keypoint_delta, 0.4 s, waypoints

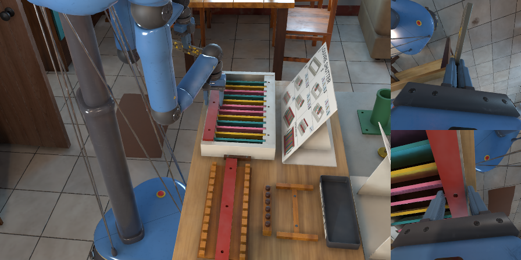R 17 1044 1351, -1 100 0, -99 0 13, 49. L -93 973 1688, 4 100 4, 59 -6 81, 7. Base. Camera 1118, -4 66 75, 100 6 0

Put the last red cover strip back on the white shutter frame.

R500495499504501500494500502 L500500500495500494504499505 B500500500
